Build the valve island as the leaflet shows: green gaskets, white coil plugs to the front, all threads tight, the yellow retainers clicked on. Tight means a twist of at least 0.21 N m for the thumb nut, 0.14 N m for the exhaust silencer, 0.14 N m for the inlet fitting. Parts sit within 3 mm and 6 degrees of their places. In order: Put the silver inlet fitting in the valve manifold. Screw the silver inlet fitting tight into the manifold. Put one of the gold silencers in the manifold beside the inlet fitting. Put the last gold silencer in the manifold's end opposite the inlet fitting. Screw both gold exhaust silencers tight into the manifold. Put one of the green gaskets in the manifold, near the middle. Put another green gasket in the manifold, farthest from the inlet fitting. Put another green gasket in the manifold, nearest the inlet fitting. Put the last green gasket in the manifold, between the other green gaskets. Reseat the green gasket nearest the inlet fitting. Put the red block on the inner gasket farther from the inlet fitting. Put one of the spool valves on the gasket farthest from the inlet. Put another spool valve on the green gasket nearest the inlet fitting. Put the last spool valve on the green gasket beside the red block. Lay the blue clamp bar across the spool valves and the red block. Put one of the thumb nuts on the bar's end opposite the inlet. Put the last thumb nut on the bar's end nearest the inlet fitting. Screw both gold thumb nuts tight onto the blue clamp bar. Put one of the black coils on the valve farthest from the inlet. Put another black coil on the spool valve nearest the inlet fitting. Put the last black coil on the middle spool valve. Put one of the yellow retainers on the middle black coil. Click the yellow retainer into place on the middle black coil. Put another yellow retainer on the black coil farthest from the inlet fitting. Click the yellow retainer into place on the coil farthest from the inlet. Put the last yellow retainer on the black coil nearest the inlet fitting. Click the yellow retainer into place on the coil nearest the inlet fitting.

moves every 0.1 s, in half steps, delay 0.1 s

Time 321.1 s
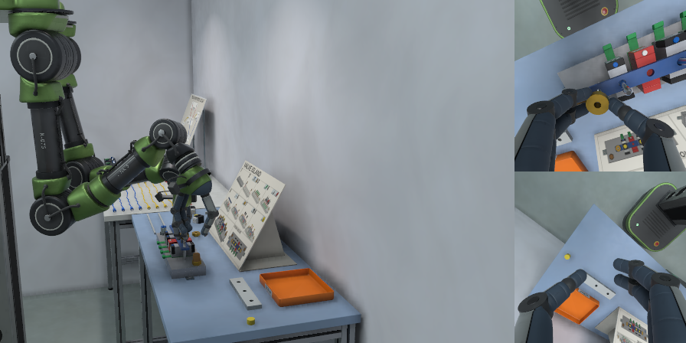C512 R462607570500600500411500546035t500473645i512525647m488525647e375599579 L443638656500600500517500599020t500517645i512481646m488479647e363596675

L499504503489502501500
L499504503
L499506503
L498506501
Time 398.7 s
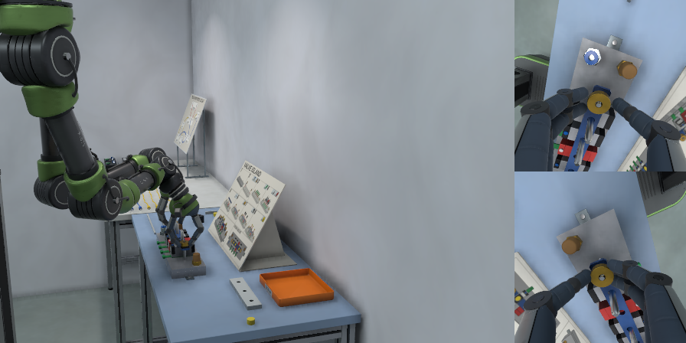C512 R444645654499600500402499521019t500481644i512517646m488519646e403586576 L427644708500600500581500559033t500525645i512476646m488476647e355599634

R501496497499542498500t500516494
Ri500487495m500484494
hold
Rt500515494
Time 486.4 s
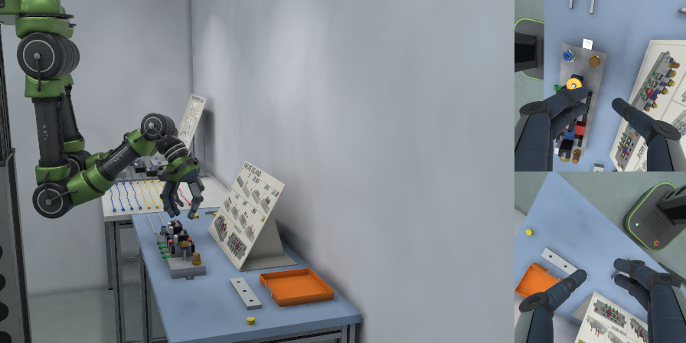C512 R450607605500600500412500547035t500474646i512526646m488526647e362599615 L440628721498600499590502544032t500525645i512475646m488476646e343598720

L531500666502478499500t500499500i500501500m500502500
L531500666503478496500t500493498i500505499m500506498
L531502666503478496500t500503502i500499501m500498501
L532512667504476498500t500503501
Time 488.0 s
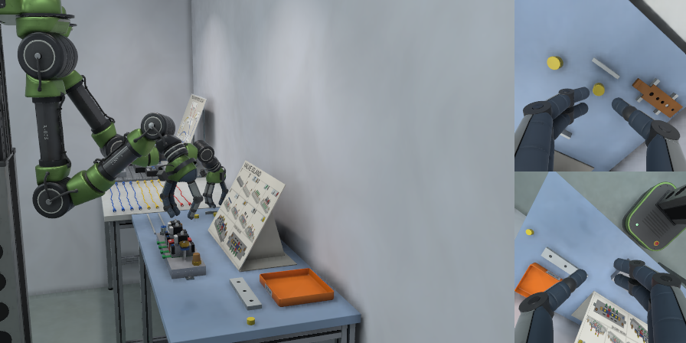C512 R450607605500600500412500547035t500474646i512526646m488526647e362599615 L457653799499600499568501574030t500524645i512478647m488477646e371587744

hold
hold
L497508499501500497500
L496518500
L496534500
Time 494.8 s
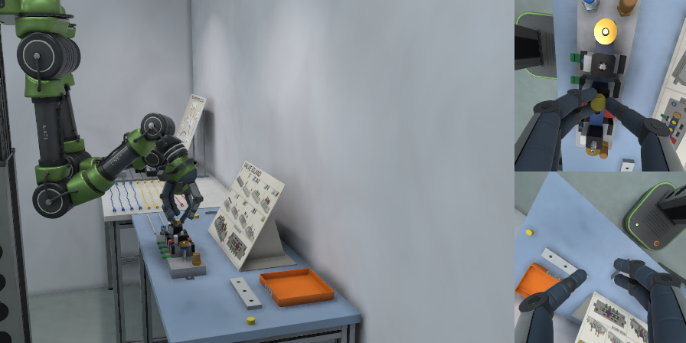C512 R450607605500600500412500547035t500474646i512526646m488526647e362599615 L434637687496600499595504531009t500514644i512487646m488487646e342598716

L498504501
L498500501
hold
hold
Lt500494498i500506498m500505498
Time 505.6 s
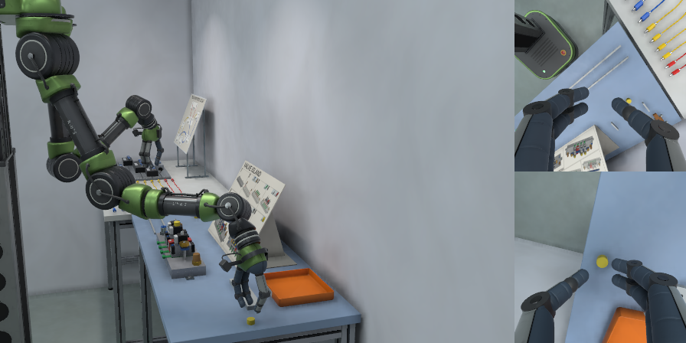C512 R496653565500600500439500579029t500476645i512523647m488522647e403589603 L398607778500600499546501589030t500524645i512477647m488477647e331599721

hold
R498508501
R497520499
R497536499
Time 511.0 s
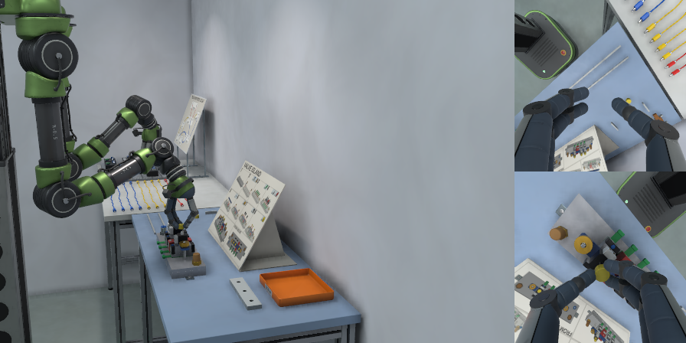C512 R441633664500600500407500538009t500487644i512513646m488513646e363599614 L398607778500600499546501589030t500524645i512477647m488477647e331599721

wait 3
R498500496
hold
hold
Rt500511496i500488495m500488495
hold
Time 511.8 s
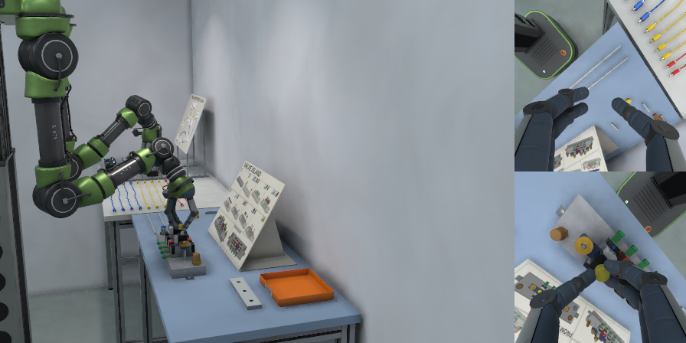C512 R441634664500600500407500538009t500487644i512513646m488513646e363599614 L398607778500600499546501589030t500524645i512477647m488477647e331599721

hold
R500500500502500504500
R501502502504502507500
R501504502
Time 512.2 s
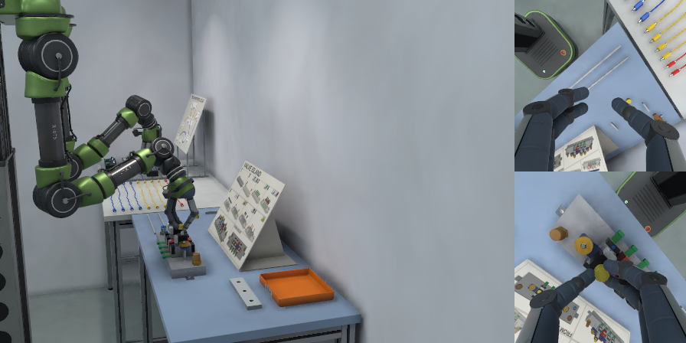C512 R441634664498600501408498538009t500486644i512513646m488512646e363599615 L398607778500600499546501589030t500524645i512477647m488477647e331599721

R500506500
R499508498
R498508496
R497508499
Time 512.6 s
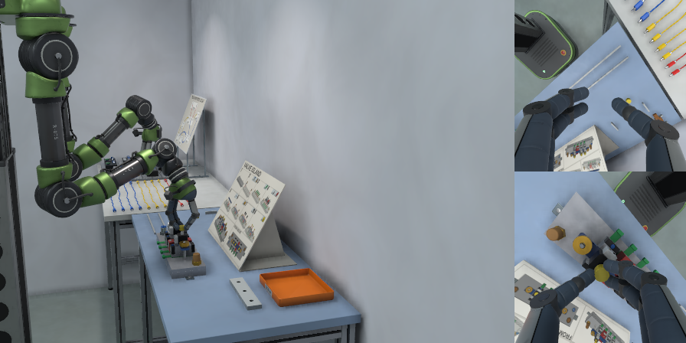C512 R441635664497600502408496539009t500486644i512513646m488512646e363599615 L398607778500600499546501589030t500524645i512477647m488477647e331599721

R497508499
R497508499
R499508498
R499506498
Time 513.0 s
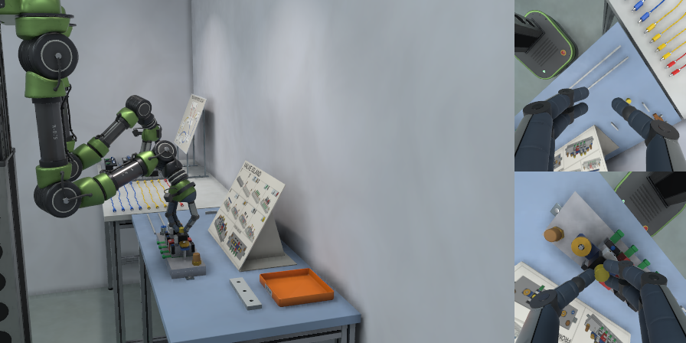C512 R441637664497600502408496539009t500486644i512513646m488512646e363599615 L398607778500600499546501589030t500524645i512477647m488477647e331599721

R499506498
hold
hold
hold
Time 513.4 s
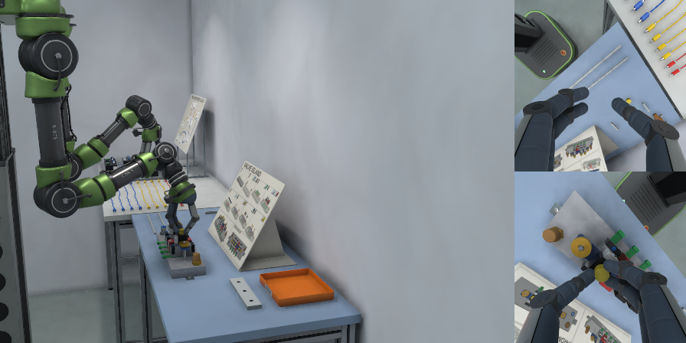C512 R441638664497600502408496539009t500486644i512513646m488512646e363599614 L398607778500600499546501589030t500524645i512477647m488477647e331599721

R499498498t500509497i500491497m500492497
R499496498t500503499i500497499m500497499
R499490498498500496500t500499500i500501500m500501500
R499484498496500493500t500498500i500502500m500502500
R497480499t500497500i500503500m500503500
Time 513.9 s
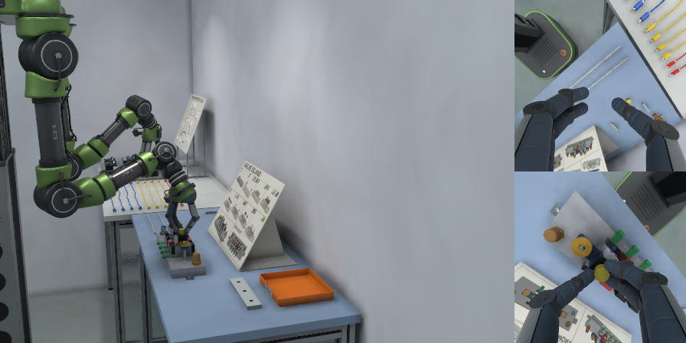C512 R441636664498600501408498539013t500484645i512515646m488514646e363599614 L398607778500600499546501589030t500524645i512477647m488477647e331599721

R499478498t500496500i500504500m500504500
R506482499t500487500i500514500m500514500
R517488498t500482500i500519500m500519500
R530494498
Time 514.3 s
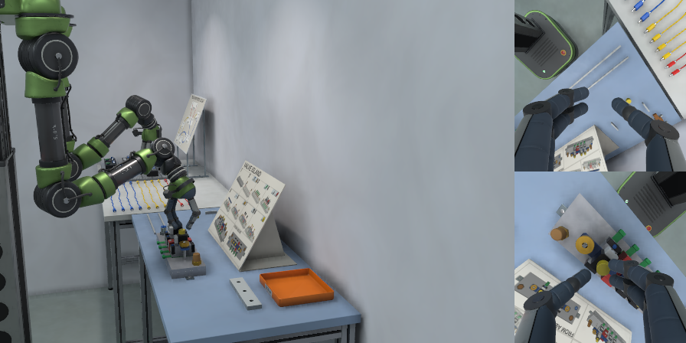C512 R442633664500600500408500539035t500473645i512526647m488525646e364599615 L398607778500600499546501589030t500524645i512477647m488477647e331599721

R537498497t500491500
R537500497
R530500498
hold
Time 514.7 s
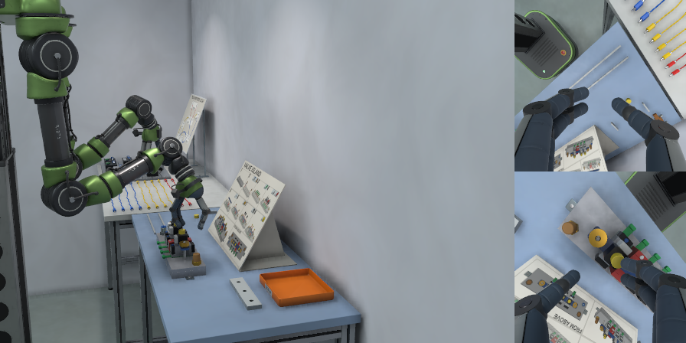C512 R449633664500600500408500539053t500464645i512535646m488534646e367599618 L398607778500600499546501589030t500524645i512477647m488477647e331599721

hold
hold
hold
R499504498
R499508498
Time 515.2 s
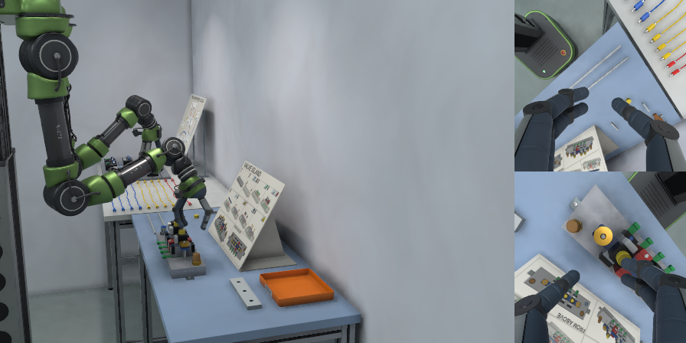C512 R450633664500600500408500539053t500464645i512535646m488535646e368599618 L398607778500600499546501589030t500524645i512477647m488477647e331599721

R499512498
R498512501
R497514499
R499518498i500500501
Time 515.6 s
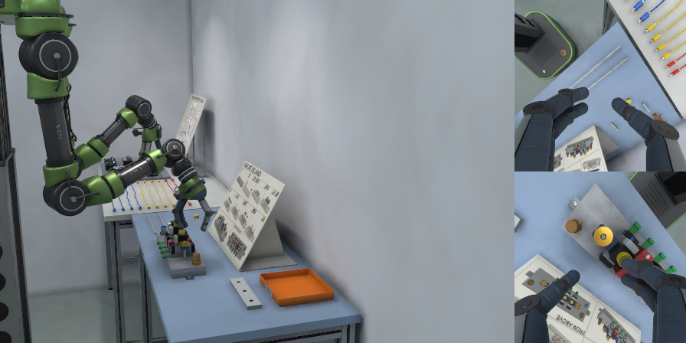C512 R449635664499600500408499539053t500464645i512535645m488535646e368598618 L397607778500600499546501589030t500524645i512477647m488477647e331599721

R499518498
hold
R499508498i500501503
R499500498
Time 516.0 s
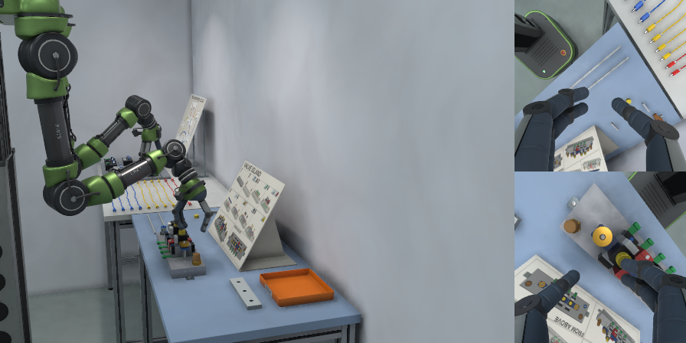C512 R449635664498600500408498538053t500464645i512534645m488535646e368598619 L397607778500600499546501589030t500524645i512477647m488477647e331599721

R501492497500500496500
R499488498
Ri500502502
R497492499i500501500
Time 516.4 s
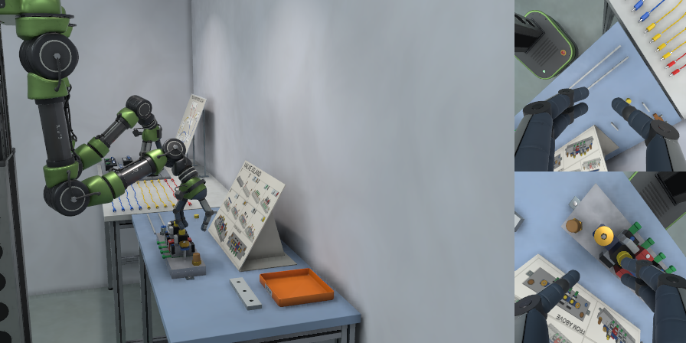C512 R450634664500600500408500538054t500464645i512536648m488535646e368599618 L398607778500600499546501589030t500524645i512477647m488477647e331599721

Ri500499499
hold
hold
R491500500t500504500i500495499m500496500
R479500499t500512500i500488499m500488500
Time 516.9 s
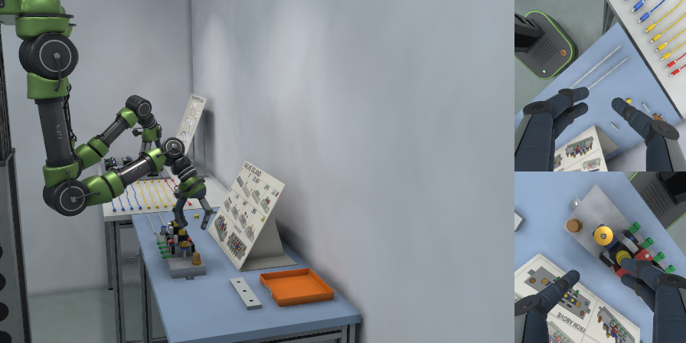C512 R450633664500600500408500538053t500464645i512535647m488535646e368599618 L398607778500600499546501589030t500524645i512477647m488477647e331599721

R466500499i500488500
R459500498t500501500i500499500m500499500
R462500499t500506499i500495499m500495499
R469502500t500501500i500499500m500499500
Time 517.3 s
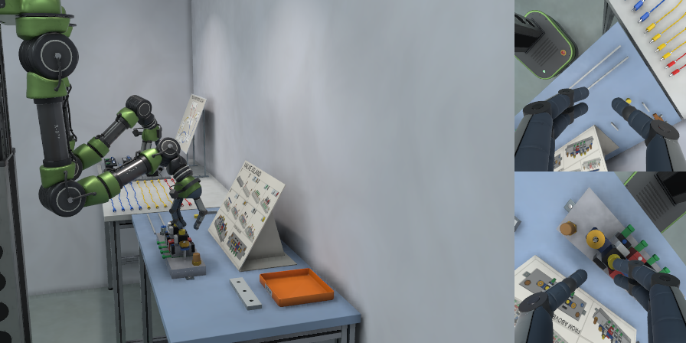C512 R444634664500600500408500538036t500473645i512526647m488526646e364599615 L398607778500600499546501589030t500524645i512477647m488477647e331599721

R479508499t500508498i500493499m500493499
R488516499t500511497i500491498m500491498
R497518499t500501500i500499500m500499500
R499518498t500504500i500497500m500497500
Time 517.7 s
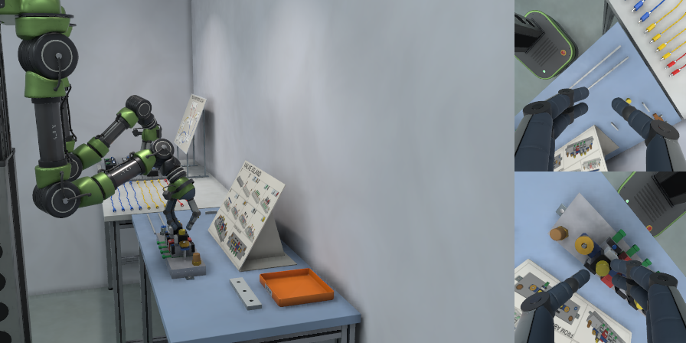C512 R441635664500600500408500538020t500482643i512518645m488519645e362599614 L398607778500600499546501589030t500524645i512477647m488477647e331599721

R499512498t500495503i500504502m500503502
R497508499t500496502m500502501
hold
Ri500501500
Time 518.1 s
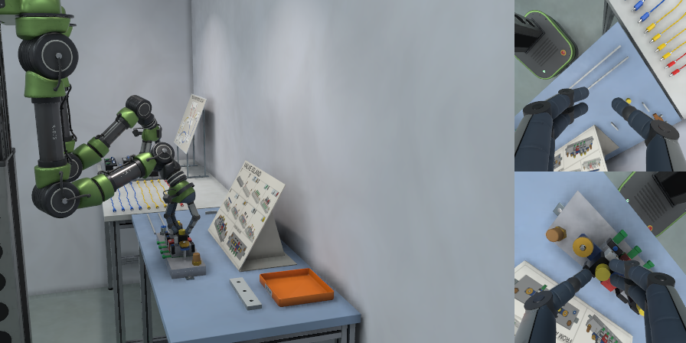C512 R441638664500600500408500539026t500478646i512521647m488521647e362599614 L398607778500600499546501589030t500524645i512477647m488477647e331599721

R499500498
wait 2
Rt500506500i500495500m500495500
hold
Rt500506500i500495500m500495500
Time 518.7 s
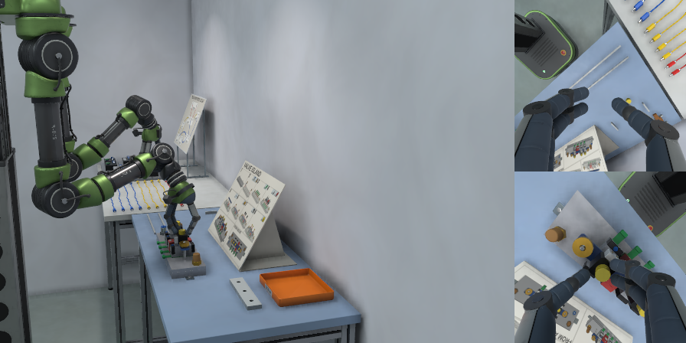C512 R441638664500600500408500538021t500481646i512519647m488519647e362599614 L398607778500600499546501589030t500524645i512477647m488477647e331599721

Rt500506500i500495500m500495500
Rt500506500i500495500m500495500
Rt500506500i500495500m500498500
Rt500502499i500499499
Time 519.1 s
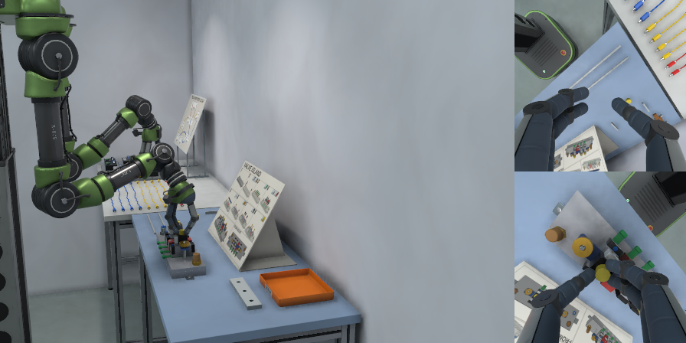C512 R441638664500600500408500539012t500486645i512515646m488515647e362599614 L398607778500600499546501589030t500524645i512477647m488477647e331599721

Rt500505497i500497498m500496498
R497498499t500508496i500494497m500493497
Rt500506497i500495498m500494498
R497496499
R497494499t500506498
Rt500507497i500495498m500494498
Rt500508497i500494498
R499496498t500509496
Rm500493497
Rt500509497
R497498499
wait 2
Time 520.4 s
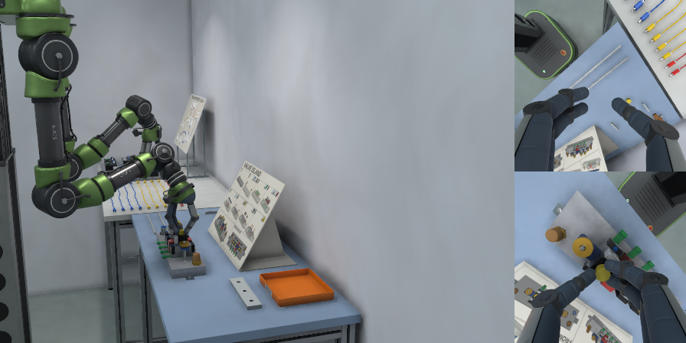C512 R441638664500600500408500538010t500487645i512514646m488514646e362599614 L398607778500600499546501589030t500524645i512477647m488477647e331599721

hold
Rt500507497i500495498m500494498 L508506503
R497496499t500503499i500498499m500498499 L522514509
R499488498t500499500i500501500m500501500 L547528519502498499500
R499474498t500498500i500502500m500502500 L572542527502496499500
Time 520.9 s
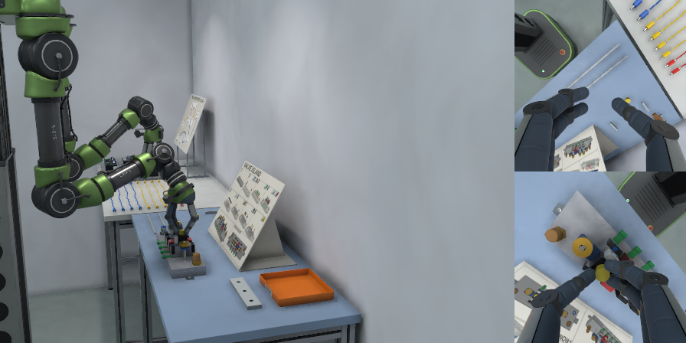C512 R441637664500600500408500538012t500486646i512514646m488515647e362599614 L401609779500600500546501589030t500524645i512477647m488477647e333599722

R498452496t500497500i500503500m500503500 L599558538502494499500
R500430491498502501500t500496500i500504500m500504500 L616572545500492500500
R505410473t500492500i500507500m500506500 L624586548501492497500
R509396451 L622594547501492497500
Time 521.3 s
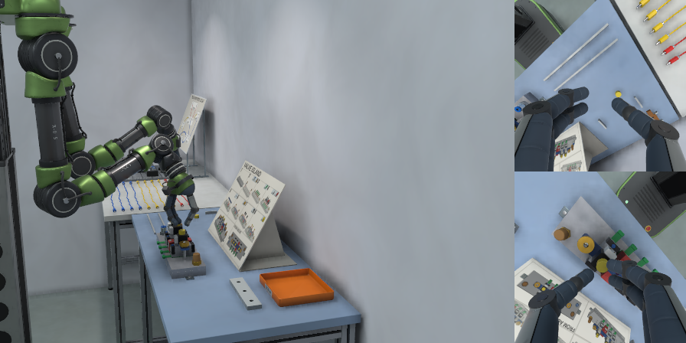C512 R441627663500600500408500539021t500481646i512519646m488519647e364599615 L420621786499600500542501591030t500524645i512477647m488477647e345597729

R514396417501504502500 L605600540501494497500
R517406386500506500500 L580602531
R522428360500506500500t500499500m500501500 L551600517501496497500
R525450344498506501500 L527592509
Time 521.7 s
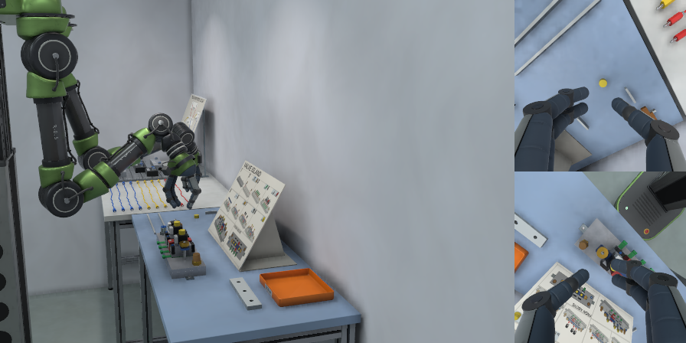C512 R444610646500600501409500542029t500477646i512522646m488522647e364599615 L436639792499600499539501592030t500524645i512477647m488477647e355595734

R528472336498506501500 L510578502
R529488338497508499500 L503562501
R526496355 L500544500502500499500
R522500377497506499500 L498528501
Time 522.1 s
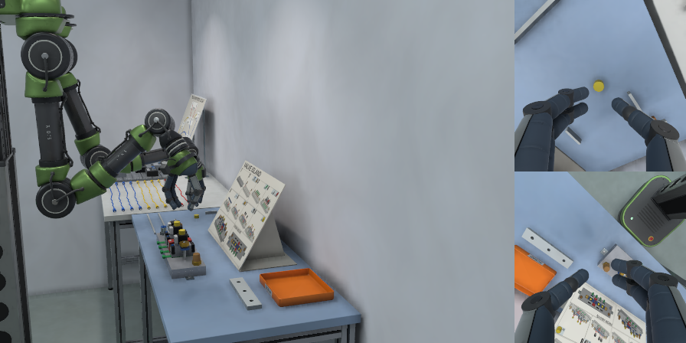C512 R449607618499600501411499545029t500476646i512522646m488523647e363599615 L438651793500600500539500592030t500524645i512477647m488477647e356594734

R515500410 L497514499
R510500439
R505500469499502498500
hold
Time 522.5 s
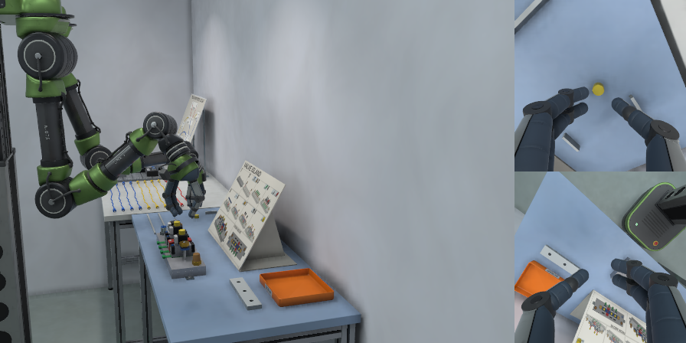C512 R451606606499600500411499547029t500476646i512522646m488523647e364599615 L438653793500600500539500592030t500524645i512477647m488477647e355595734

hold
hold
hold
hold
L498508501
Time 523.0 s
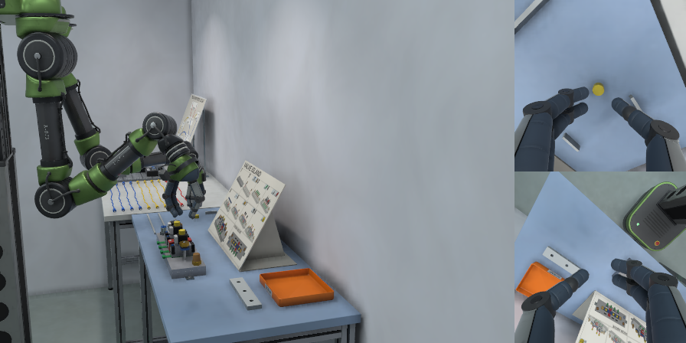C512 R451607605500600500412500547029t500476646i512522646m488523647e364599615 L438653793500600500539500592030t500524645i512477647m488477647e355595734

L497520499
L496534500
L496544500
L496542500
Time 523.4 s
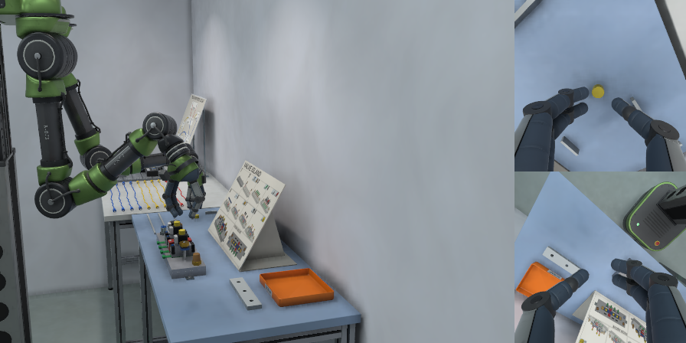C512 R451607605500600500412500547029t500476646i512522646m488523647e364599615 L438657793500600500539500592030t500524645i512477647m488477647e356594734

L497534499
L499520498
hold
hold
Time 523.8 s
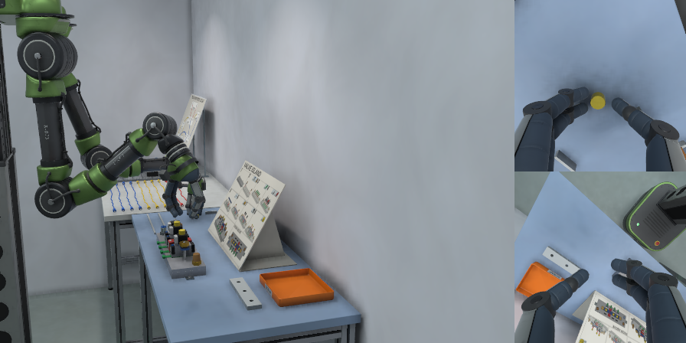C512 R451607605500600500412500547029t500476646i512522646m488523647e364599615 L437663793500600500539500592030t500524645i512477647m488477647e356594735

hold
L498500501t500495500i500505500m500505500
hold
Lt500495500i500505500m500506500
Lt500495500i500505500m500505500
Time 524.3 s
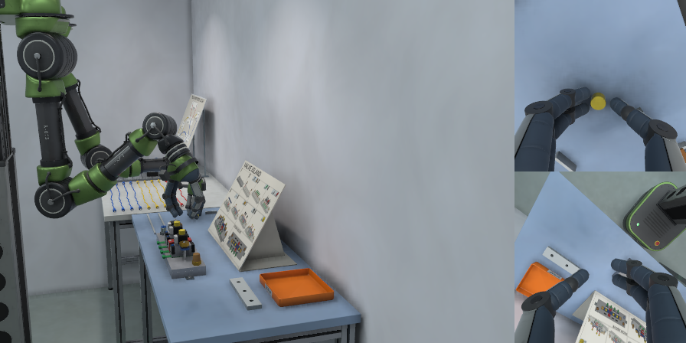C512 R451607605500600500412500547029t500476646i512522646m488523647e364599615 L437663793500600500539500592022t500520645i512481647m488481647e356594735

Lt500495500i500505500m500505500
Lt500495500i500505500m500505500
Lt500495500i500505500m500505500
Lt500499500i500501500m500501500
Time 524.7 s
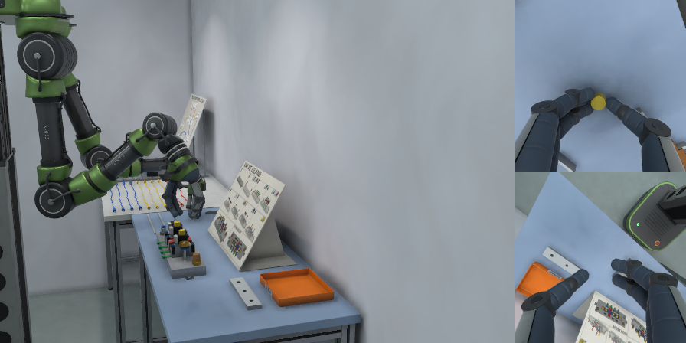C512 R451607605500600500412500547029t500476646i512522646m488523647e364599615 L438663793500600500539500592013t500515646i512485647m488485647e356594735

Lt500494497i500504498m500505498
Lt500489495i500509496m500509496
Lt500485493i500512495m500512495
hold
